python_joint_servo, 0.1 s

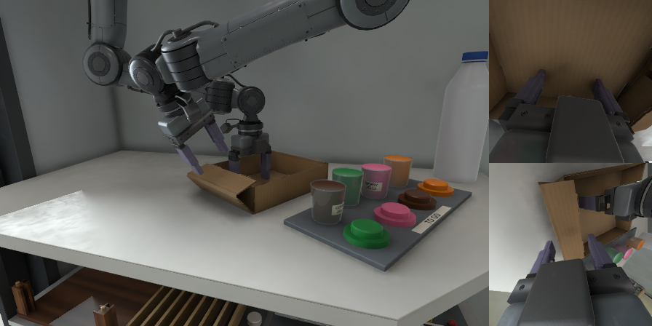R joints 43 7 -138 115 17 -98 24, 124 3 114, 48 6 -87, 87 11 49, 66. L joints -13 7 -36 95 14 -80 -60, 273 71 17, 0 0 -100, -99 -12 0, 94. Torso joints 757. Base. Camera -125 -553 265, 50 82 -27, 85 -52 -3
right.servo_j([0.759, 0.119, -2.406, 2.003, 0.300, -1.703, 0.426])
right.gripper.move(0.066)
left.servo_j([-0.233, 0.120, -0.636, 1.658, 0.246, -1.396, -1.045])
left.gripper.move(0.094)
torso.move(0.757)
base.move(0.000, 0.000, 0.000)

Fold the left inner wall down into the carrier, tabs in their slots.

right.servo_j([0.765, 0.102, -2.426, 1.991, 0.298, -1.706, 0.444])
left.servo_j([-0.241, 0.115, -0.624, 1.635, 0.239, -1.368, -1.049])
